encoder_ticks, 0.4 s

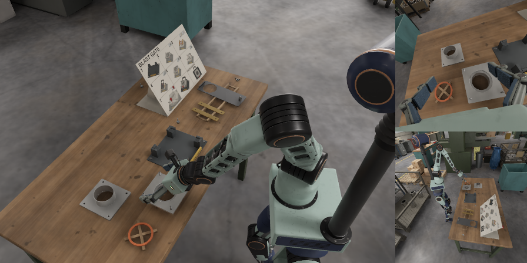R joints -60 29 -51 142 18 -20 -158, 505 0 175, 68 -25 -69, -35 -94 -1, 138. Torso joints 437. Base. Camera 260 656 1140, 9 -69 -72, -99 -12 -1
1360,2377,1466,3668,2255,1824,254,138,437,0,0,2048

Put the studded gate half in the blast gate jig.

1411,2434,1520,3674,2201,1765,339,98,436,0,0,2048
